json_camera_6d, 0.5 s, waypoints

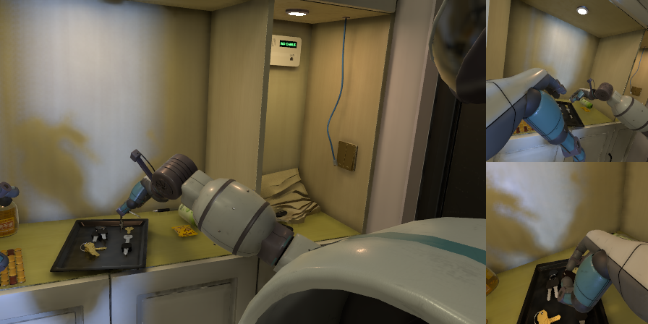R -324 129 1103, -74 63 23, 10 -25 96, 8, tips 26 38 133, 26 76 136, 9 56 79. L -377 97 633, 60 45 66, 33 62 -72, 119, tips 21 14 152, 30 -130 154, 6 -130 154. Camera 1516, 6 -97 -22
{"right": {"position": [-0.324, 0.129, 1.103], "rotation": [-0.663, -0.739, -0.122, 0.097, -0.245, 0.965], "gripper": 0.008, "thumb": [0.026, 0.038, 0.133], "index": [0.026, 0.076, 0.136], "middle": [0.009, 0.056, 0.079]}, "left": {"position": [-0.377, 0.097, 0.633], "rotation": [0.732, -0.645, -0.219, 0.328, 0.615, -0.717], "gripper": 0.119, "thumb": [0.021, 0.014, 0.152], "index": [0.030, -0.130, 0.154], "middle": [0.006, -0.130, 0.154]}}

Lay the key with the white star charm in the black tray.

{"right": {"position": [-0.344, 0.207, 1.100], "rotation": [-0.689, -0.713, -0.132, 0.077, -0.254, 0.964], "gripper": 0.000, "thumb": [0.025, 0.040, 0.133], "index": [0.027, 0.071, 0.133], "middle": [0.009, 0.056, 0.080]}, "left": {"position": [-0.378, 0.097, 0.632], "rotation": [0.730, -0.647, -0.220, 0.328, 0.615, -0.717], "gripper": 0.119, "thumb": [0.021, 0.013, 0.152], "index": [0.030, -0.130, 0.154], "middle": [0.006, -0.130, 0.154]}}
